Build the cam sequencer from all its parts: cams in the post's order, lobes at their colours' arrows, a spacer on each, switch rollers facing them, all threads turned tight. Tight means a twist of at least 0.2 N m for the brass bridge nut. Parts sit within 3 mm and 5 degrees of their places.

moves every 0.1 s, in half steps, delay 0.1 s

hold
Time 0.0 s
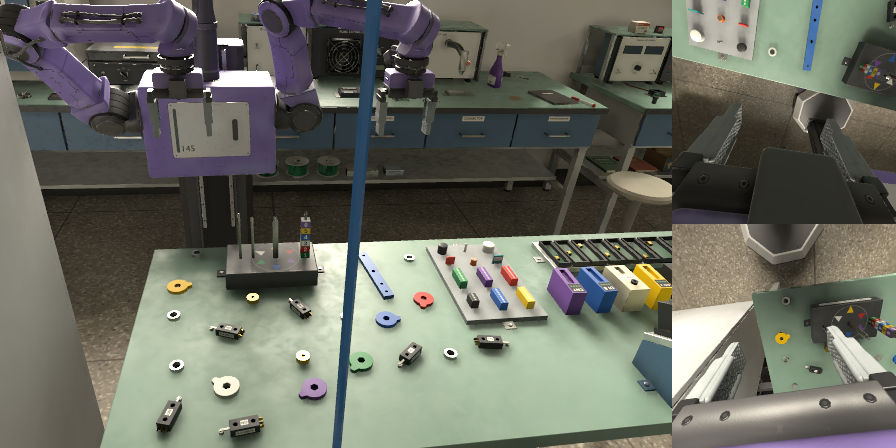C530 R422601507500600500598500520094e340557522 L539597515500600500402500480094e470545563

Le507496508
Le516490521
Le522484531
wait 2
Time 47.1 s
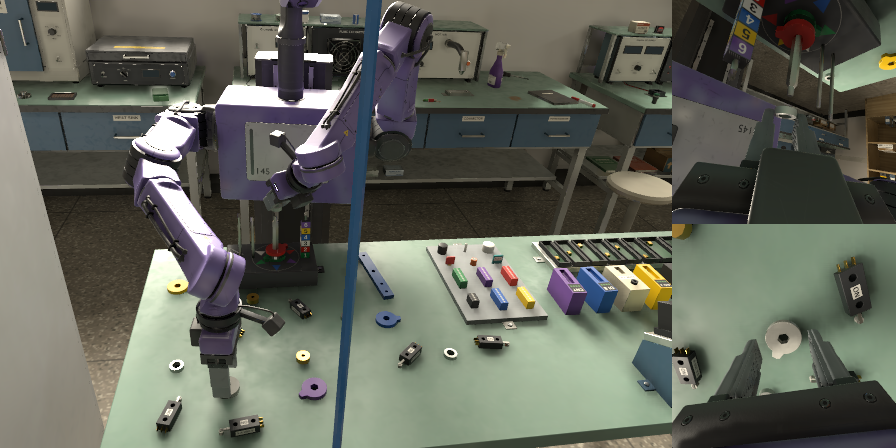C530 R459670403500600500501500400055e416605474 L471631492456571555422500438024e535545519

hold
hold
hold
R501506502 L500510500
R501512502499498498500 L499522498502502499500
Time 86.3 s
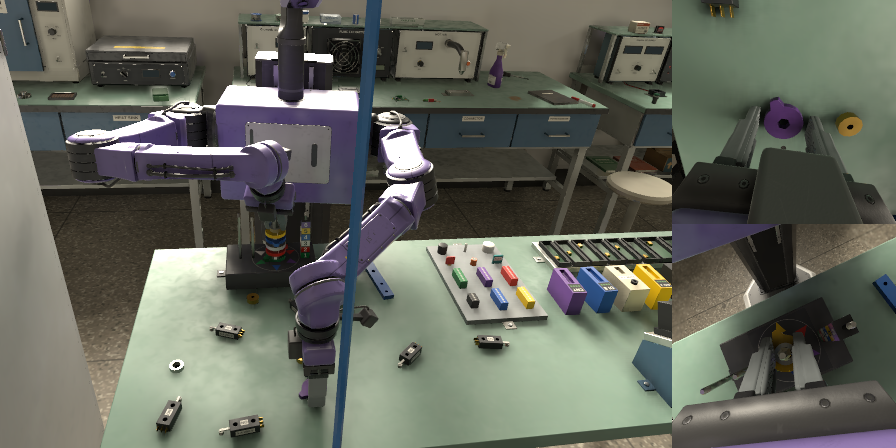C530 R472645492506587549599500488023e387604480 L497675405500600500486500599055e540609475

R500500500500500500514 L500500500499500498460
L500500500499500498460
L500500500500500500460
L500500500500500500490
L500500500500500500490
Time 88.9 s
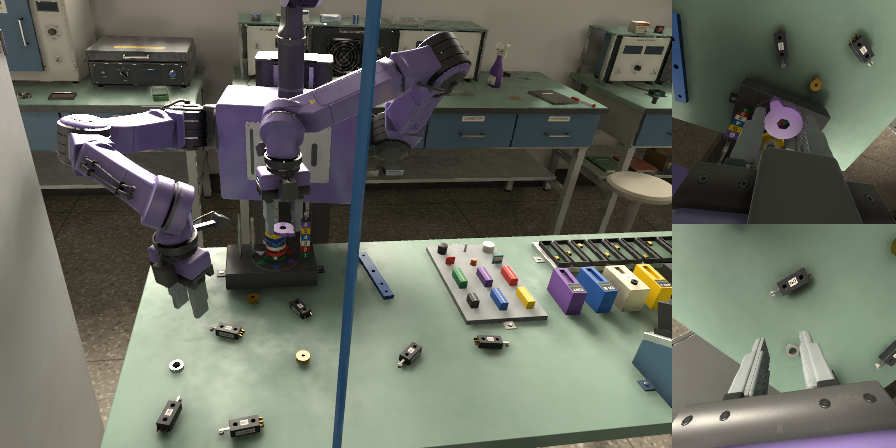C530 R439655422504600506584500446037e382601482 L476634475500600500411500454043e549552508

R479596455490510506500 L474500592502468499500
R490562477 L485504556
R498536491 L492504528501494502500
hold
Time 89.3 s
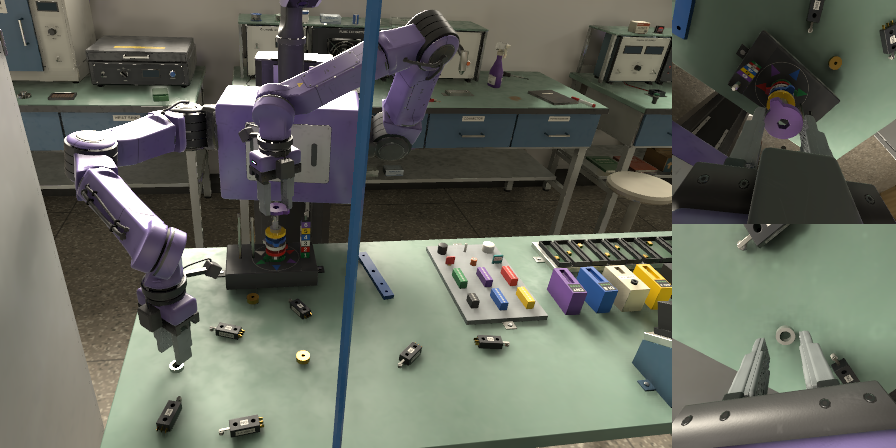C530 R435669415500600501581500441037e384606480 L472634489501600500421500438043e546548514

hold
hold
R500500500
L500502500
R500506500 L500510500
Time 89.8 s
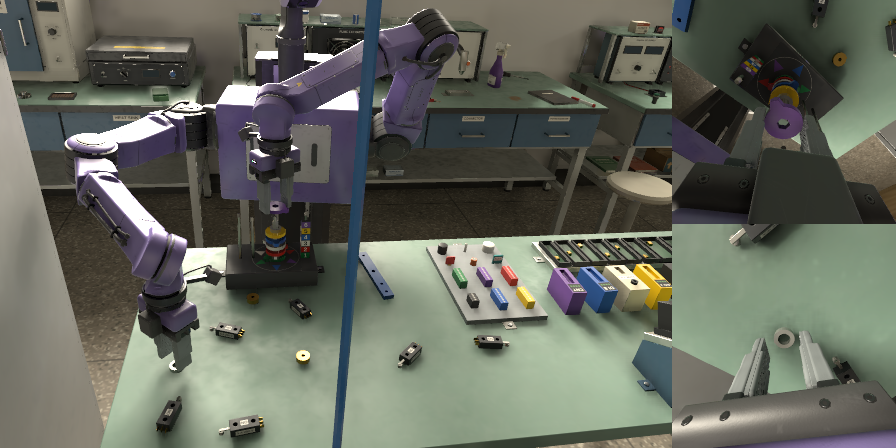C530 R435670414500600500581500441037e384607480 L472634490500600500422500438043e546548514

R501510502 L500520500
R501516502 L498530501498498501500
R501518502 L500536500
R501516502498500501500 L500542500
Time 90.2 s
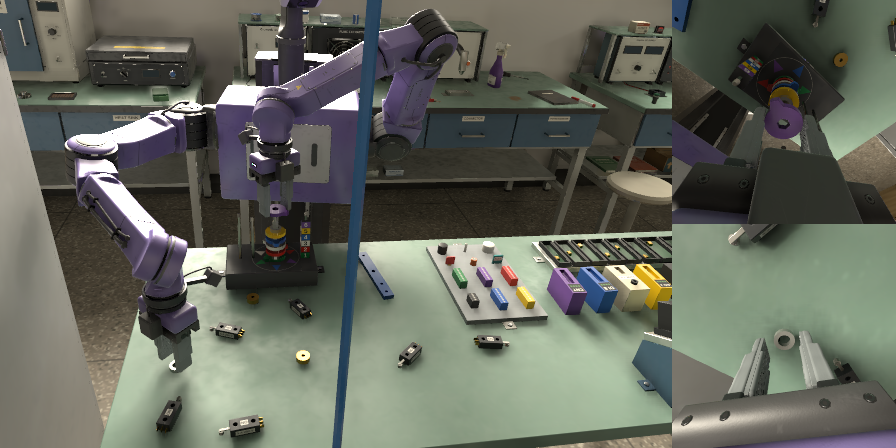C530 R435672414500600500581500441037e384608480 L472637490499600500422500438043e545548513

R501514502 L500542500500500500500e486508483
R501512502 L500538500e487508485
R500510500 L500530500e491508487
R500508500 L500518500e493504492
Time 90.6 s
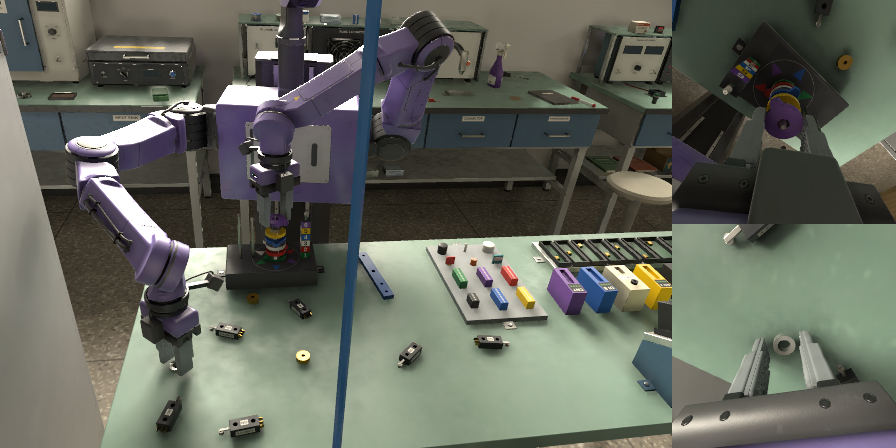C530 R435674415500600500581500441037e384608480 L472643490500600500422500437043e543549511

Le497502497
hold
hold
hold
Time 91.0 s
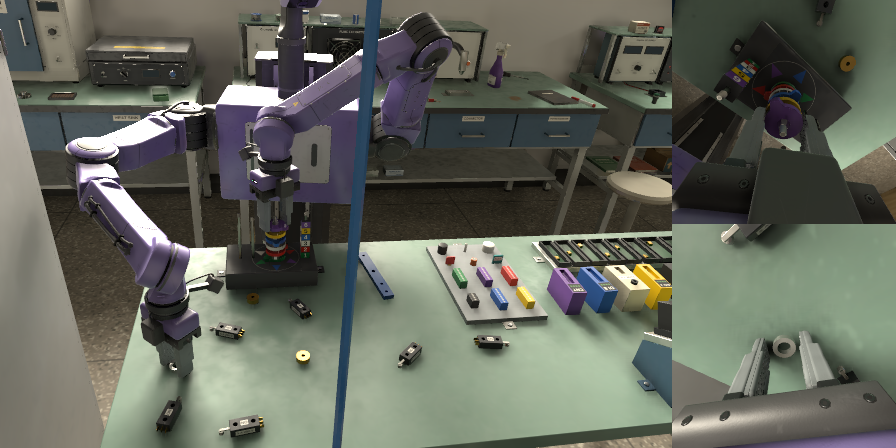C530 R435675415500600500581500441037e384609480 L472645490499600500422500437043e543549511

R500500500500500500464 L500500500500500500510
L500500500500500500509
hold
hold
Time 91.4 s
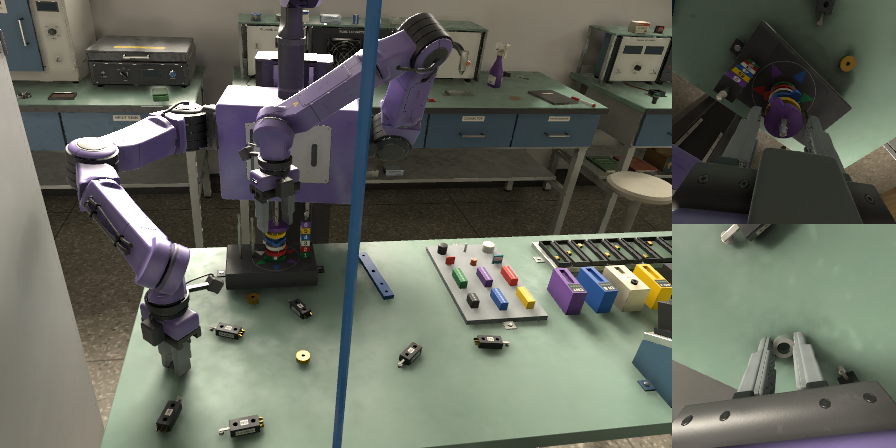C530 R435675415500600500581500441024e384609480 L472645490499600500422500437052e543549511

R500498500
R500494500 L500494500
R501486502 L500484500
R505464509 L500462500
R510438521 L503440500
R523410544 L516438494e533494519
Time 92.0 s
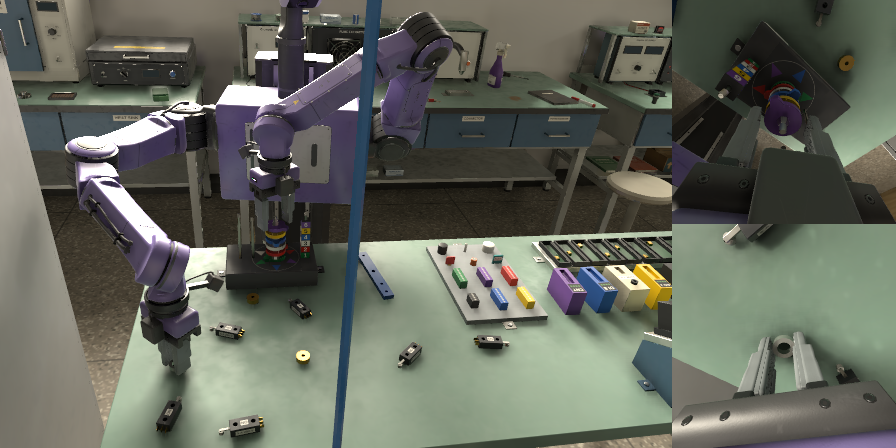C530 R436672415500600500581500441024e384607481 L472642490500600500422500437052e544549512

R534396569 L537448484e547500515
R546394592e470454523 L570468465e572510509
R555402609 L604484446e593518509
R560412620 L631498434e609528509
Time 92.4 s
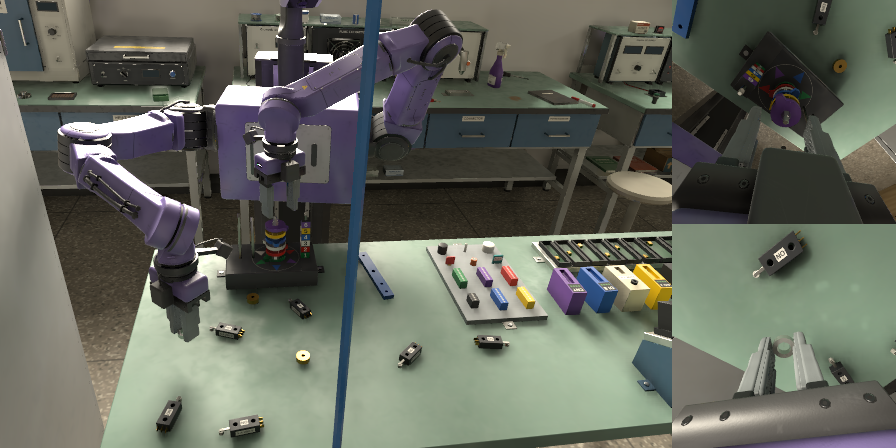C530 R441657425500600499581499441024e379599484 L478634487499600500422499438052e554549515

R562420626 L647510428e613538510
R563428633 L651524427e611548509
R566436636 L651538427500500497500e604556510
R566442639503502500500 L644556428e593560503
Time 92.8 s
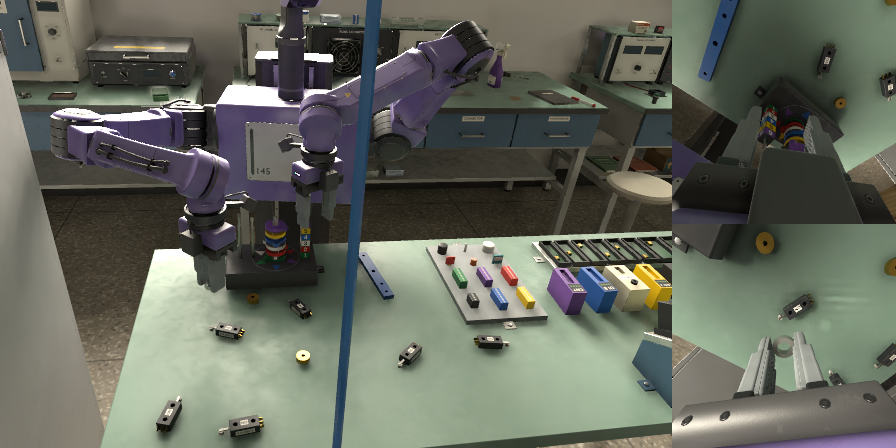C530 R450645444500600499581500441024e377594486 L499635476499600500422499437052e571556516

R569448639 L632572435e578562498
R568454642 L601578452e556552491
R570460644 L566572469e534538487
R568466642 L534550484
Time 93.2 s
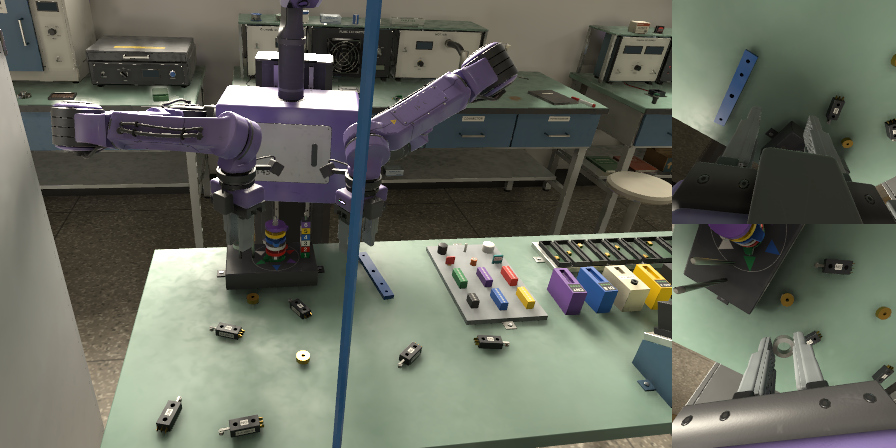C530 R460637465499600499581500441024e380591486 L519645467499600500422500437052e582564516

R564474638 L513528494
R555486614
R541498586
R525504553
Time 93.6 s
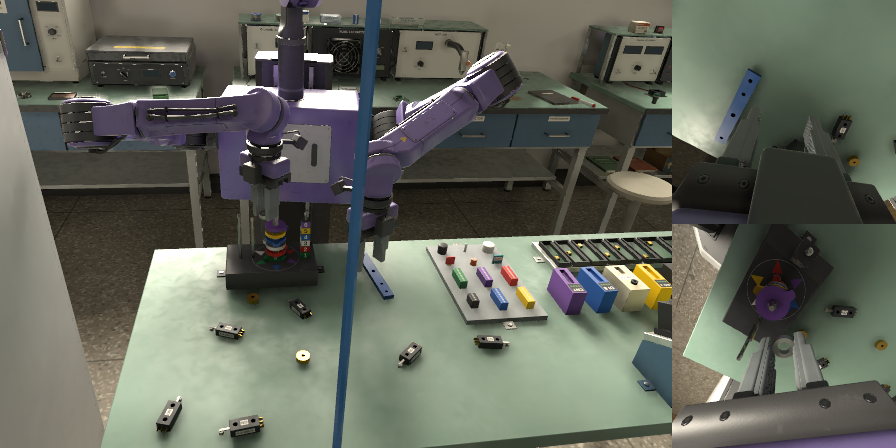C530 R470633485499600499580500441024e387589483 L521650465500600500422500437052e582566515

R512504526
hold
hold
hold
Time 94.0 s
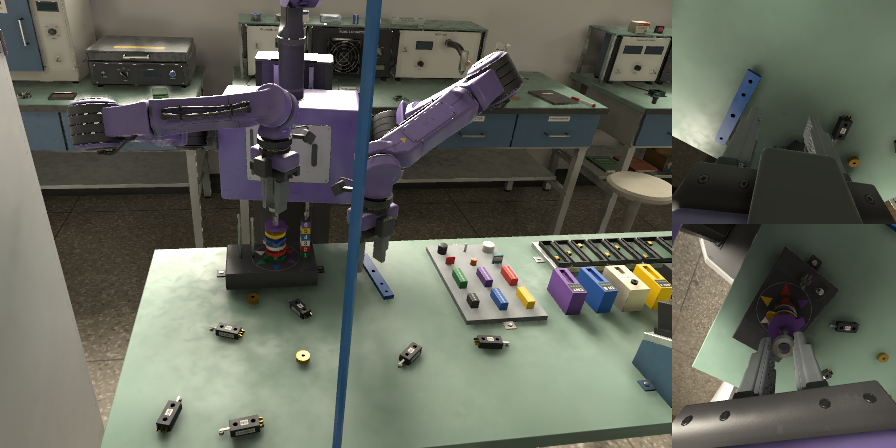C530 R472634490500600500580500441024e389589482 L521650465500600500422500437052e582566515

hold
R500510500
R501520502
R501530502
R501532502
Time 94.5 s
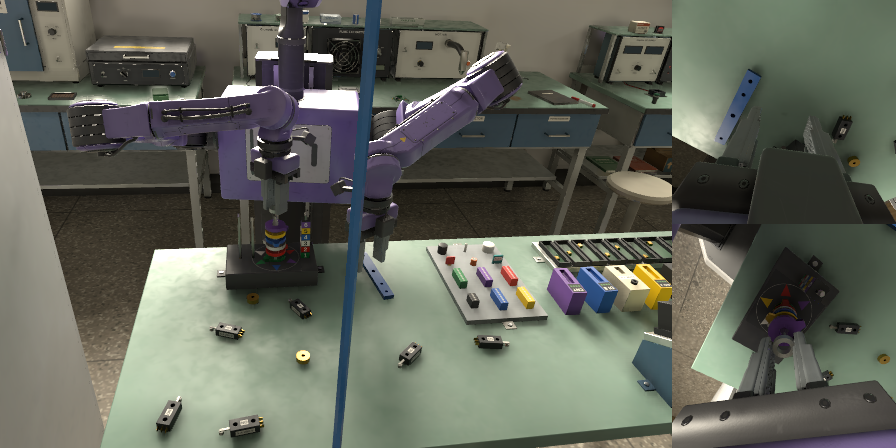C530 R472636490500600500580500441024e389590482 L521650465500600500422500437052e582566515

R500532500
R500532500499500498500
R500528500
R500524500
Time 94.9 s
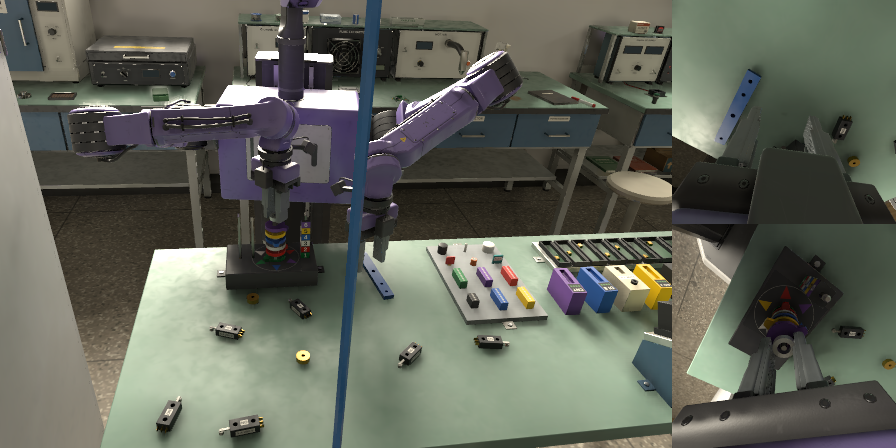C530 R472641490500600500581500441024e389593481 L521650465500600500422500437052e582566515

R500516500
hold
hold
hold
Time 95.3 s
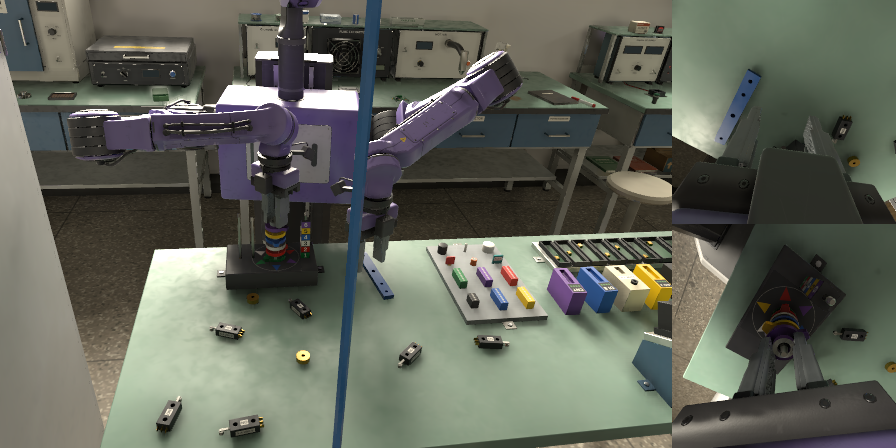C530 R472643490500600500580500441024e389594481 L521650465500600500422500437052e582566515

hold
R500500500500500500510 L500492500
R500498500500500500509 L500484497
R500496500 L499466490
R500488500 L500450482
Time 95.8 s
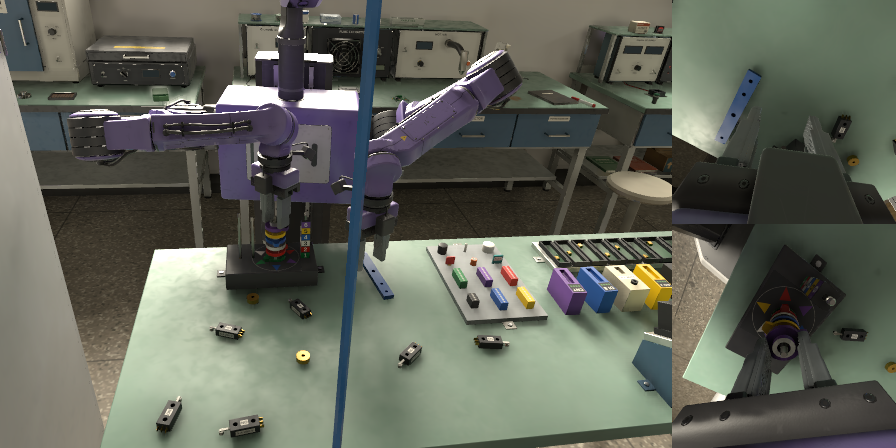C530 R472643490500600500580500441033e389594481 L521648465500600500422500437052e582565515

R500470500 L501432465e488488505
R499450498 L501422449e480486496
R492438485 L500418431e473486484
R485434465 L500420421e465486475
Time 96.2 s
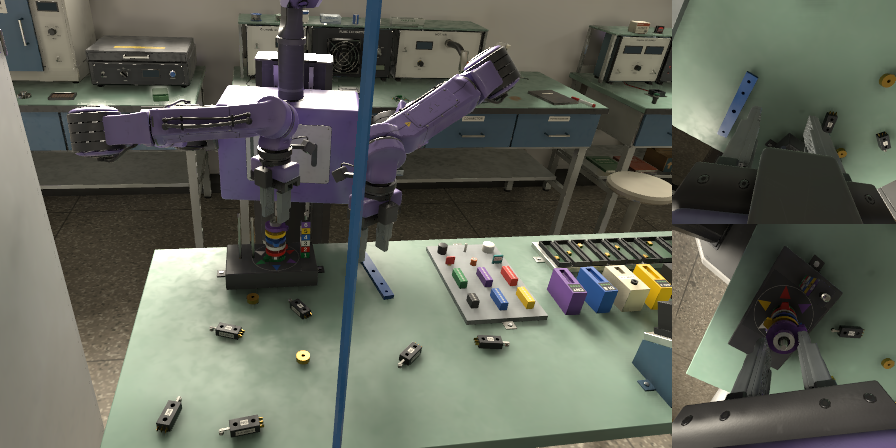C530 R472637490500600500580500441033e389590482 L522638458500600500422500437052e580563515

R472434434 L499424411e457488466
R461434409 L498432406e453492461
R452440390 L499444408e452498457
R450452387 L500458415
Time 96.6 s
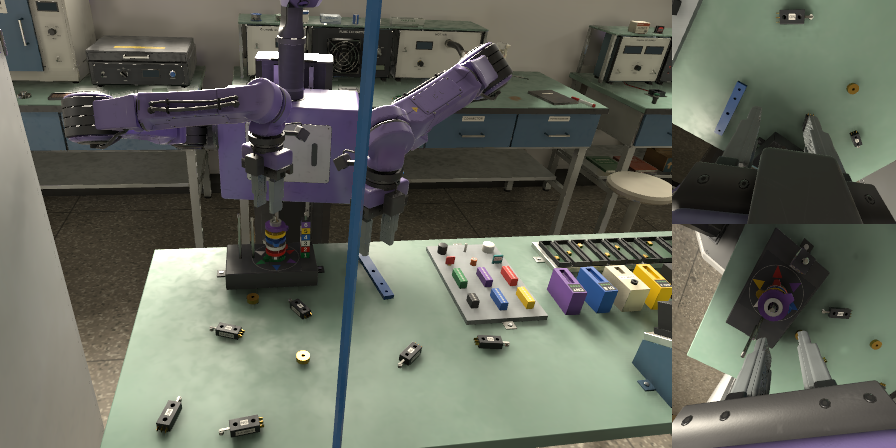C530 R467627478500600500580500441033e384585485 L522627444500600500422500437052e573561510

R457474405 L500476433
R469492431 L500494455
R481502460
R491504481
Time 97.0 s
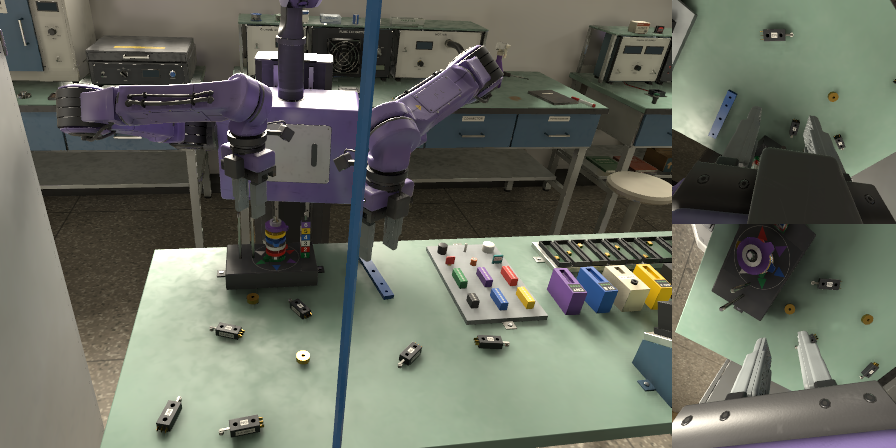C530 R462624465500600500580500441033e382584487 L522624436500600501422500437052e568562505

hold
L502500499
hold
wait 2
B502500509
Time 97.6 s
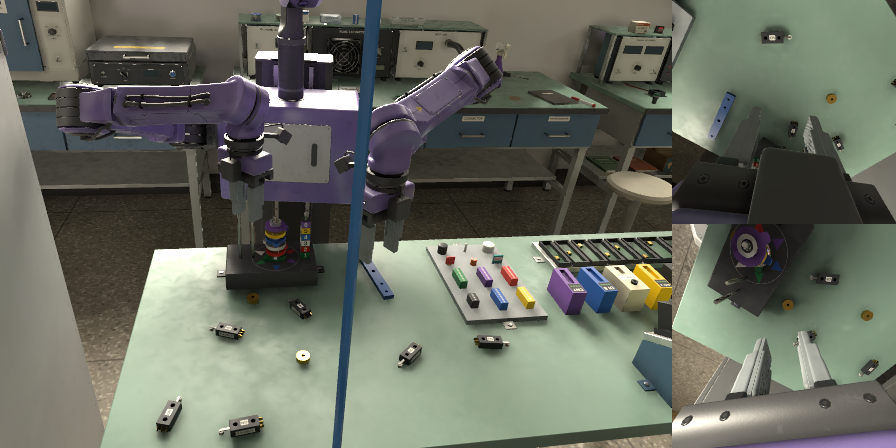C530 R461624464500600500580500441033e382584488 L522624435500600500422500437052e568562505

B504500525
R503500500 B507500544
L506502500 B510501558
B512501567
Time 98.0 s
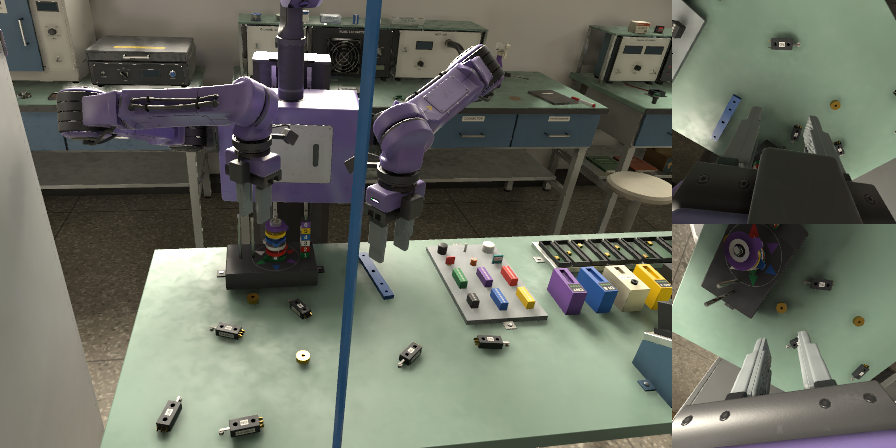C530 R469624462500600500585499447033e390584476 L532624437500600500427500431052e574562512

R504500499 L504500502 B512501570
B512501567
B510501559
B508500546
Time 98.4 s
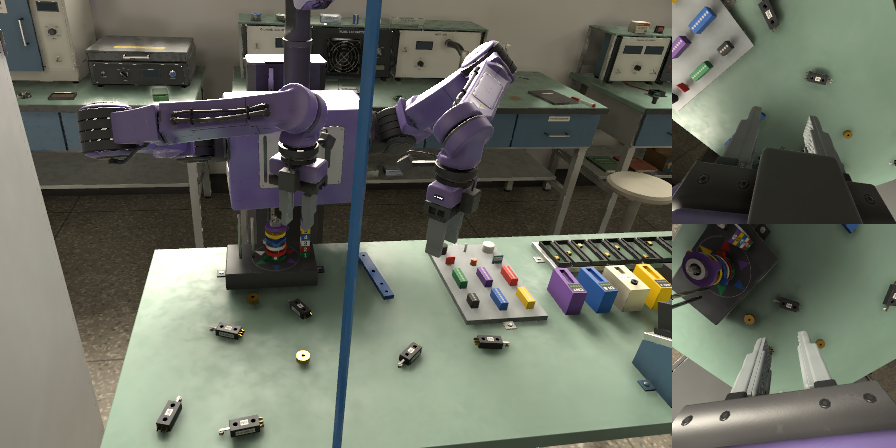C530 R491624458500600500594500465033e410584456 L557624446500600500442500418052e583562528

B505500528
R496498501 L496498498
R494500500 L495498497
hold
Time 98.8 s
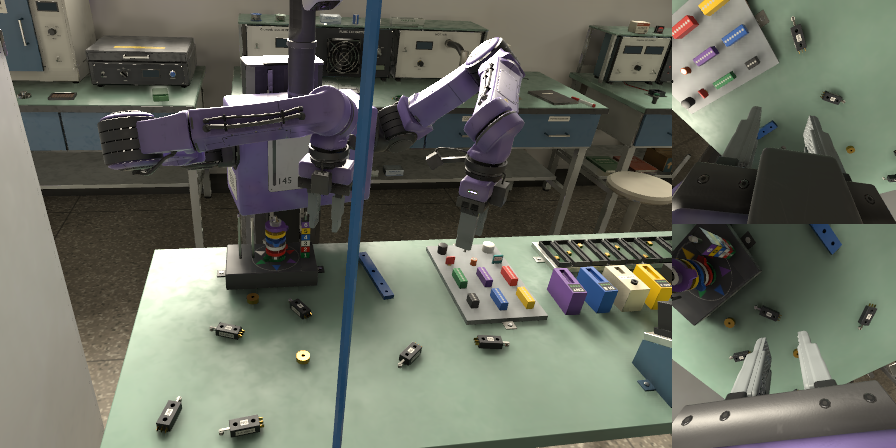C530 R498624457500600500596500472033e415584452 L565624450500600500448500415052e585562532

hold
R500500500
hold
hold
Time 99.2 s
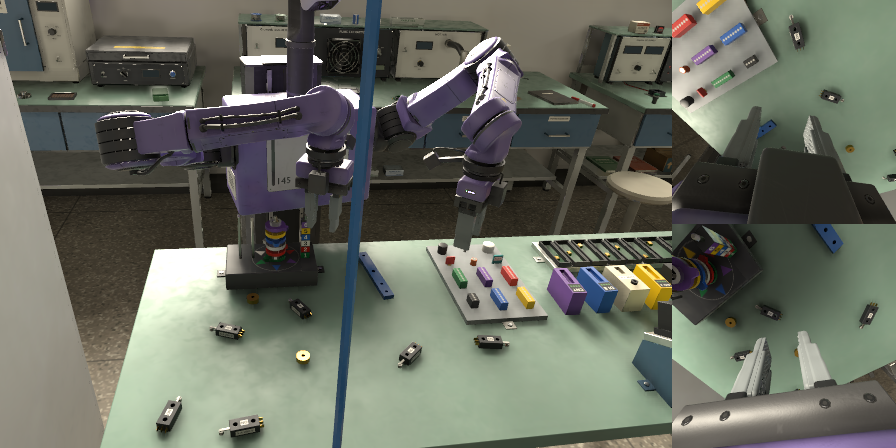C530 R498624457500600500596500471033e415584452 L565624450500600500448500415052e585562531

hold
hold
hold
R495496488
R489494472500502500500
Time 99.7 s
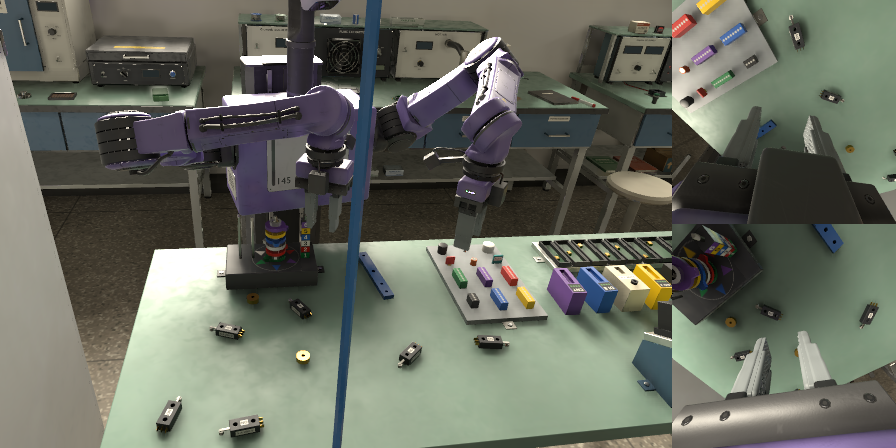C530 R498624457500600500596500471033e415584452 L565624450500600500448500415052e585562531

R474498440502518499500
R463506412506536498500
R459514401509564495500
R461518404512586492500
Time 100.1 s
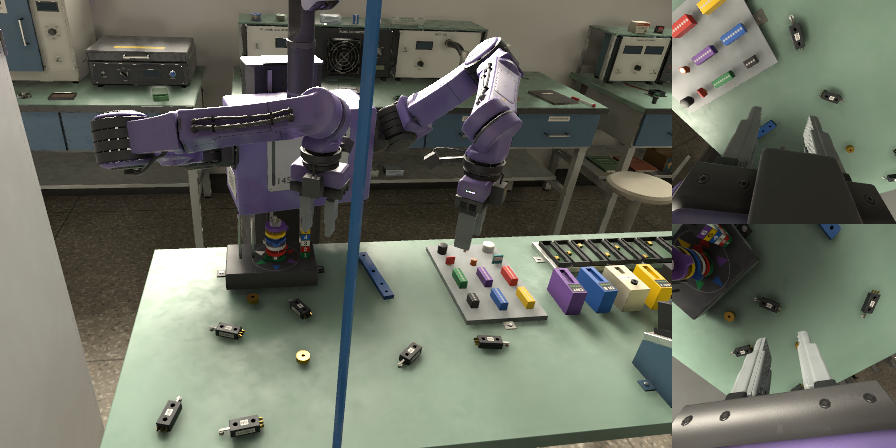C530 R494624448501600501592499462033e410585452 L565624450500600500448500415052e585562531

R465520417512602489500
R470520426512610487500
R471520433511614485500
R472520434510614484500e456550501
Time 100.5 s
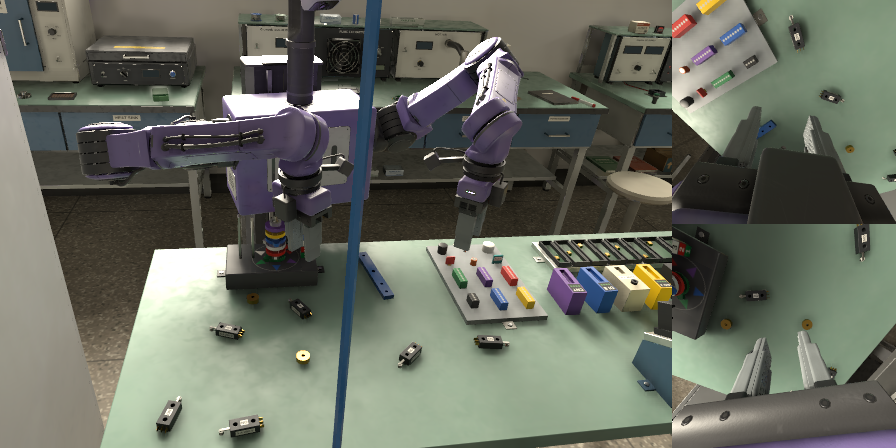C530 R489627435509599506560499420033e404591452 L565624450500600500448500415052e585562531

R473520436505616482500e451552505
R473522436503616482500
R474524437500616482500
R474524437499614480500
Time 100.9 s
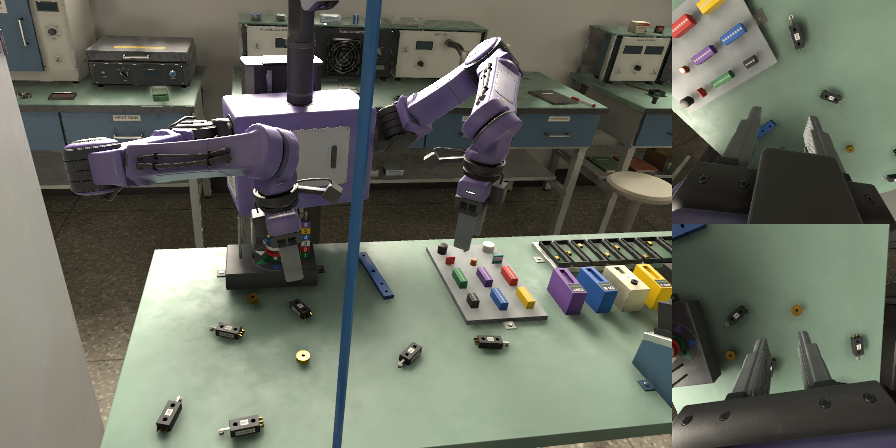C530 R485631425520598500503499400033e397599453 L565624450500600500448500415052e585562531

R474526437494614481500
R474526437493614482500
R474528437490614485500
R476528439488616486500e493522501
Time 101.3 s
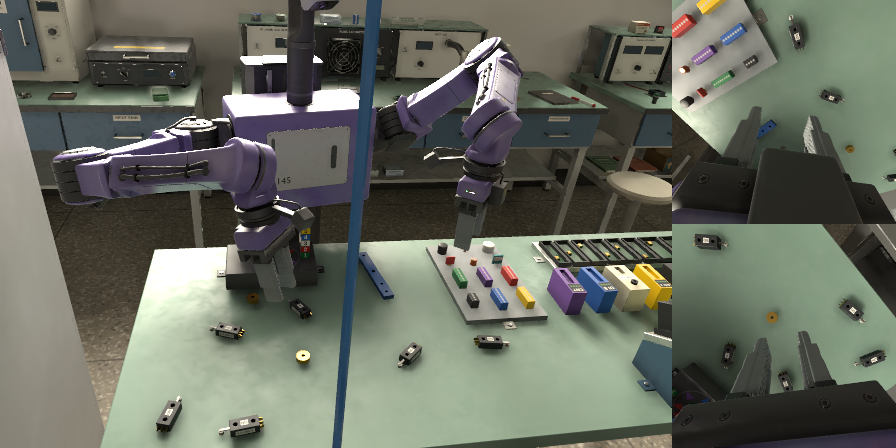C530 R481635415525596484446499416033e392603454 L564624450500600500448500415052e585562531

R476532439484616488500
R477532440482616489500
R476534442482614492500
R477536443482614495500
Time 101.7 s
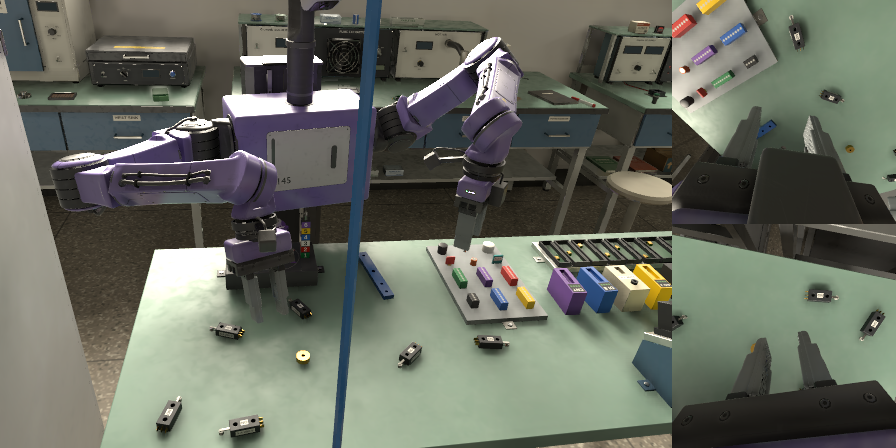C530 R477639406514592464407500462033e393606454 L565624450500600500448500415052e585562531

R477538443480614499500
R478540445480616501500
R478542445480616504500
R478544447482616507500e601502470
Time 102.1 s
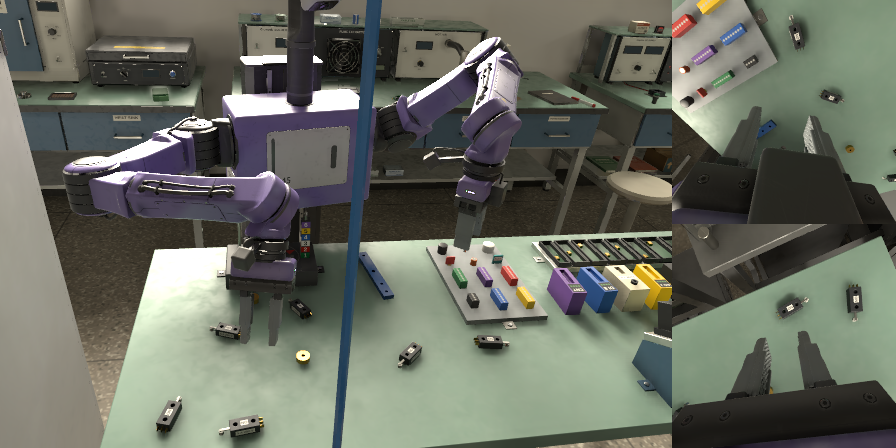C530 R474646397490588454402500522033e402605450 L565624450500600500448500415052e585562531

R479546449482616510500e611502475
R480554453485614513500e625512479
R479568452486612515500
R480584453489604515500
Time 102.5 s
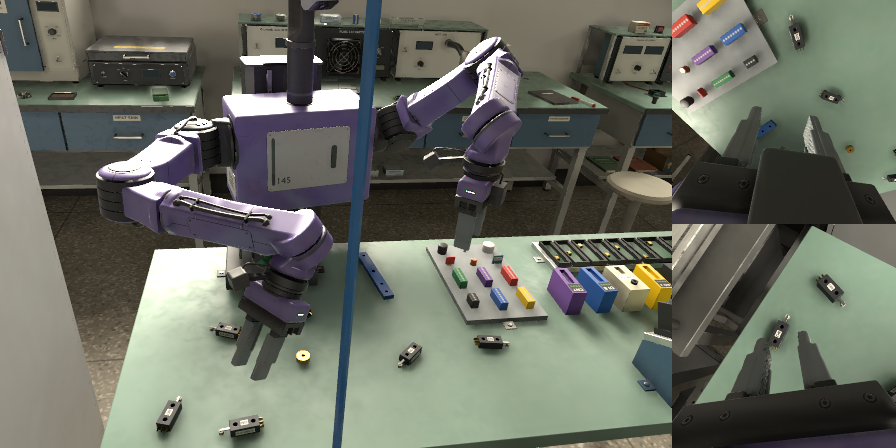C530 R470653389459583463433500574033e421606446 L565624450500600500448500415052e585562531

R484586463492580512500
R490578477495550507500
R495554488
hold
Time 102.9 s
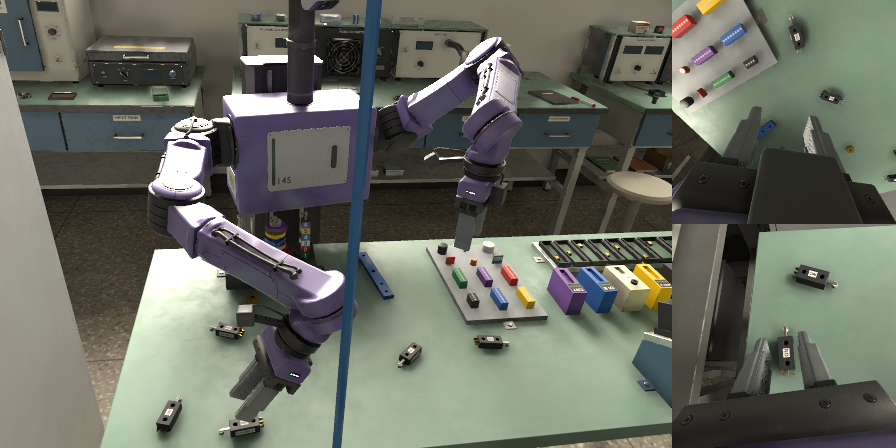C530 R468665383442579481469500595033e436613447 L565624450500600500448500415052e585562531

R499512498500502500500
R500504500
hold
hold
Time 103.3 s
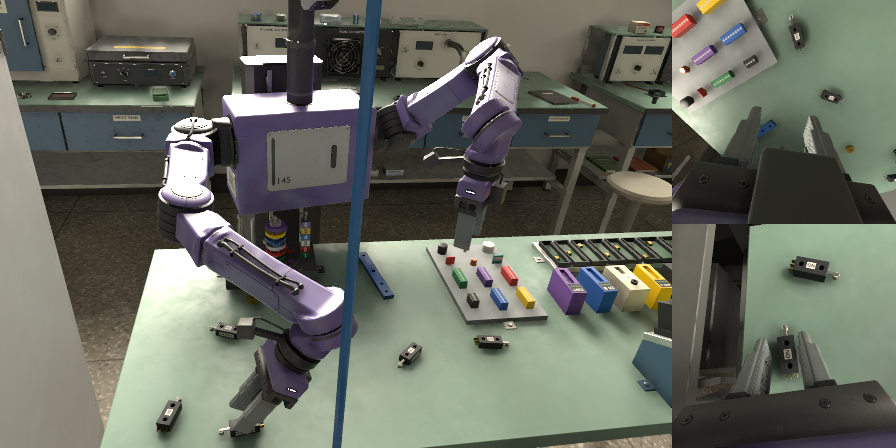C530 R468668383441579482471500596033e437614447 L565624450500600500448500415052e585562531

R500512503500502500500
R500522503
R500526503
R500524503500502500500
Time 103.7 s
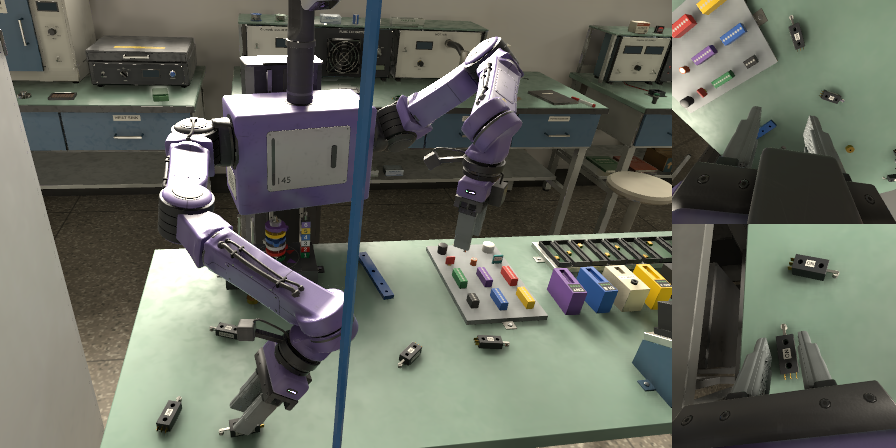C530 R468670383441579482472500596033e437615447 L565624450500600500448500415052e585562531

R501516502
hold
hold
hold
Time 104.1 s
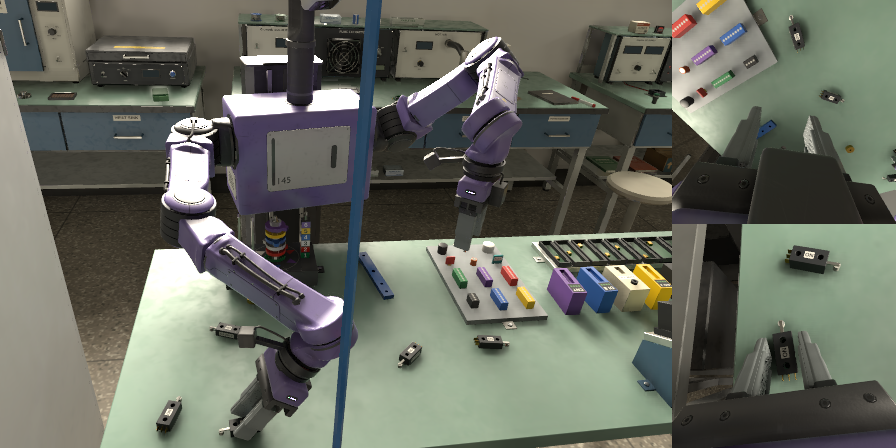C530 R468672383441579483473500596033e438617447 L565624450500600500448500415052e585562531

hold
R500500500500500500467 L501496502
L504490502
R498494501 L515484505
R498484501 L528482510
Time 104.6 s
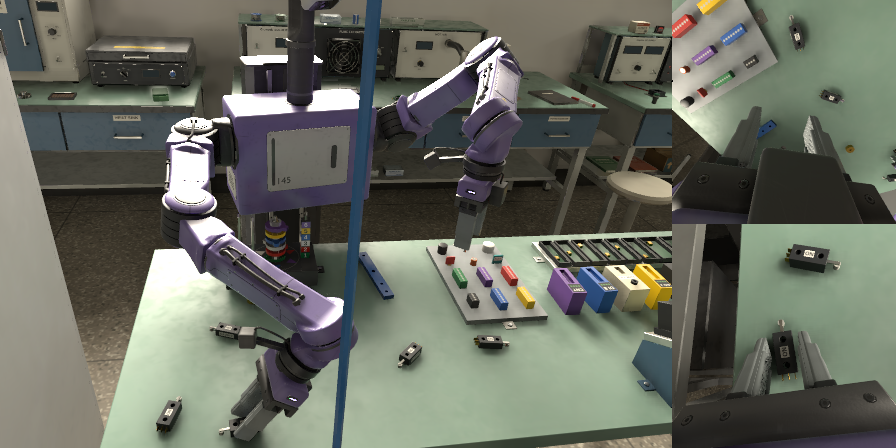C530 R468673383441579483473500596033e438617447 L565623450500600500448500415052e585562532

R501460504 L544482517
R505434509500496500500 L559484522
R514400519500482500500 L573488529e533514535
R522378534500464500500 L583492531
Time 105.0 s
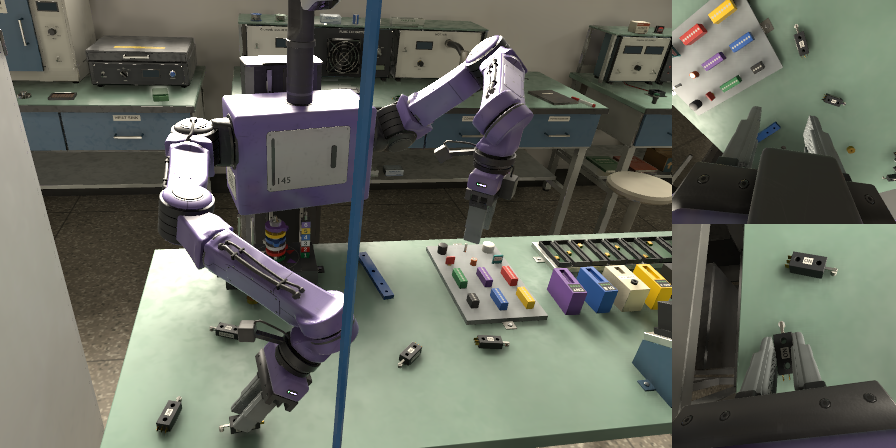C530 R469667384441579482472500596021e436612447 L572621453500600500448500415052e588562536

R533366553500448500500 L587498533
R542366569501438502500 L587504533
R551374586501432502500 L580512531
R557384596501430502500 L568518526e531524529
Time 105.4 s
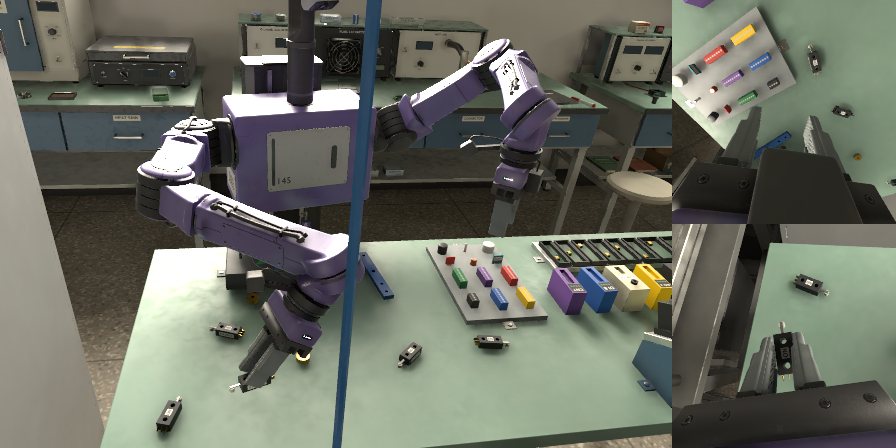C530 R474647391448579467447501585021e426598447 L585621458500600500448500415052e593565542

R565396605501428502500 L548520519
R569406612501430502500 L529520512
R573420617501436502500
R572436615500444500500
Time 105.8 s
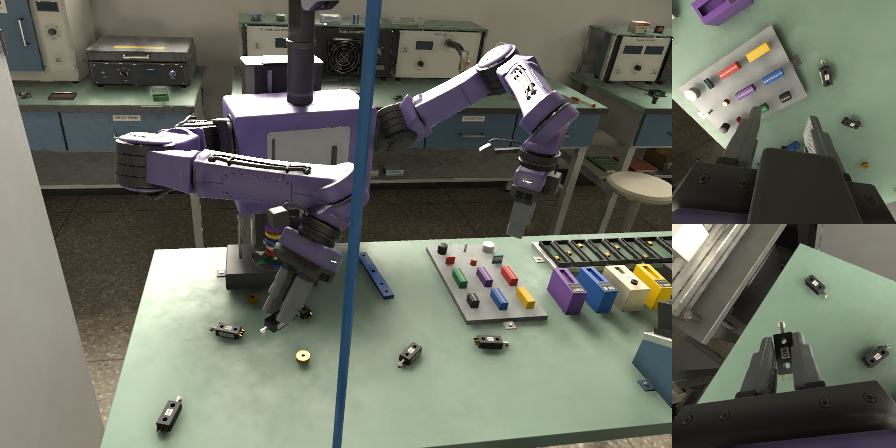C530 R483631407463579450420500560021e421589450 L592624461500600500448500415052e596568544

R563460599500460500500
R547482576 L500502500
R529496546
R516502521503496500500
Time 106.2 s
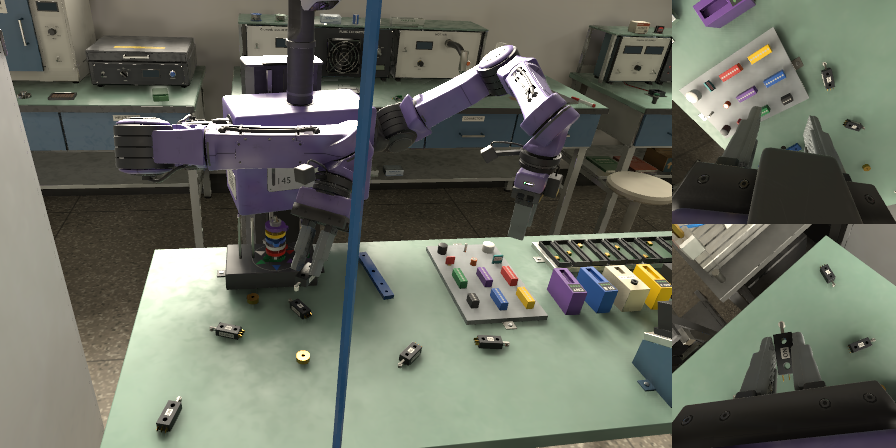C530 R492624422474578444409500542021e423585451 L593624461500600500448500415052e596568545

R507502508
hold
hold
B499500496
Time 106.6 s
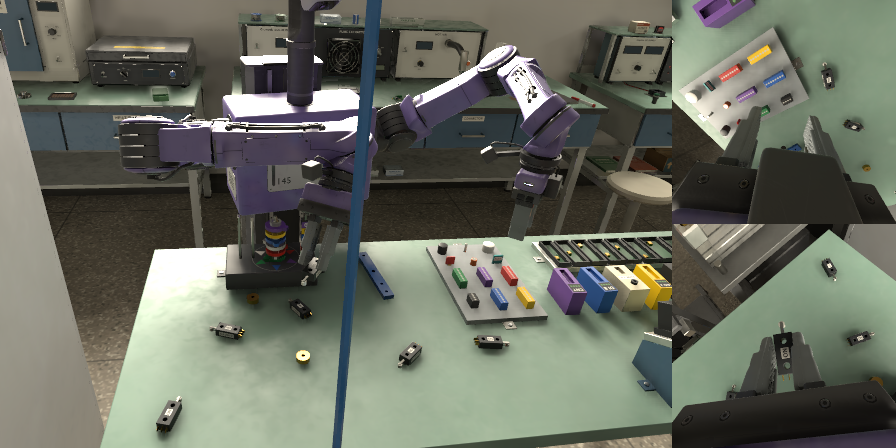C530 R494624424475579444409500541021e424585451 L593624461500600500448500415052e596568545

B497500485
B493500468
R496500501 L496498498 B490500450
R493498501499500498500 B487501437
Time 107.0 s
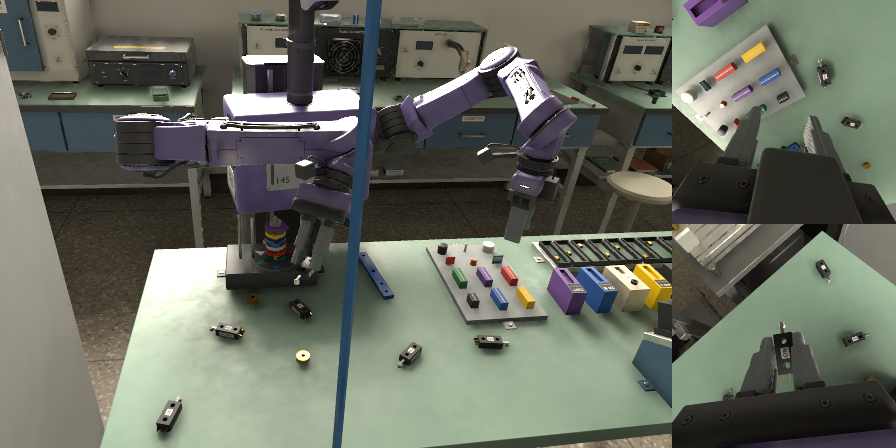C530 R486625425471579446411499546021e415585457 L587625456500600500443500418052e594568538

B486501428
L496498498 B484501426
R498500501 B485501427
L500500500 B486501432
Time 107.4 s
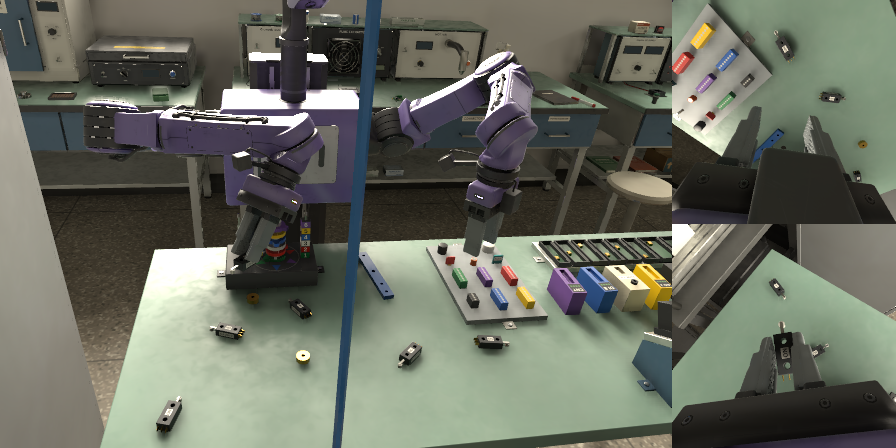C530 R458624431462579452422500562021e394585478 L563624442500600500428500430052e586568520

B488501441
B490501456
R503500500 L503500500 B494500473
L506500500
